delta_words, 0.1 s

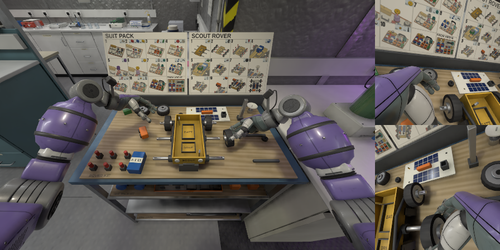R 166 406 346, -80 48 -35, 6 65 75, 62, tips 15 9 124, 24 86 125, 6 87 125, -10 43 56. L -150 362 427, 73 66 -16, 1 -25 -97, 76, tips 15 -1 124, 24 -92 126, 7 -92 125, -10 -41 66. Base. Head 0 45. Camera 1322, 0 70 71, 100 0 0

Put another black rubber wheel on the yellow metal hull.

R left 5 down 4 away 5 tipnear 3 cw 2 tipleft 7 close 15t501520498i499490499m500489499r500500500 L right 0t500501500i500499500m500499500r500500500 B500500500
